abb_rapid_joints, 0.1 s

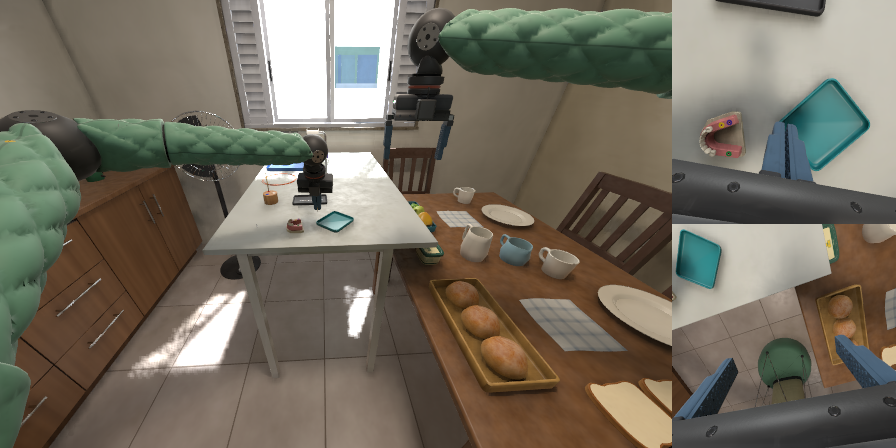R joints 125 42 -100 105 118 -97 62, 696 -154 297, 0 0 -100, 0 -100 0, 110. L joints 110 33 -108 97 93 -75 63, 860 99 74, 24 0 -97, 0 -100 0, 2. Torso joints 527. Camera 153 3 429, 85 4 -52, 4 -100 0
T_ROB_R: MoveAbsJ [124.5,41.8,-99.5,104.7,117.7,-96.9,62.4], vmax, fine, tool0;
T_ROB_R: g_MoveTo 110.0;
T_ROB_L: MoveAbsJ [109.7,33.2,-107.7,96.7,92.8,-75.0,62.7], vmax, fine, tool0;
T_ROB_L: g_MoveTo 1.7;
Set_torso [526.8];

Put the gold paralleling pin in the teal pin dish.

T_ROB_L: MoveAbsJ [109.6,30.3,-109.0,99.5,83.2,-70.1,71.1], vmax, fine, tool0;
T_ROB_L: g_MoveTo 0.0;
